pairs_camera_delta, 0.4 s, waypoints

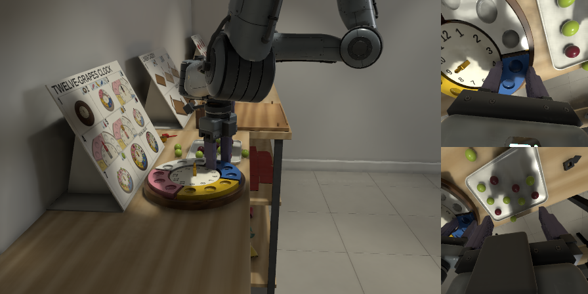R 12 -97 1129, 0 94 33, 33 -31 89, 94. L -5 37 988, 0 95 33, 65 -25 72, 47. Base. Camera 403, 0 -94 -33

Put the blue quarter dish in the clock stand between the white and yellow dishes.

R: position x=+0 y=-4 z=+25 rotation rx=+0.0 ry=+5.7 rz=+2.0 grip=-40 | L: position x=+0 y=-1 z=+0 rotation rx=+0.5 ry=-0.1 rz=+0.0 grip=+12 | base forward=+0 left=+0 turn_left=+0.0
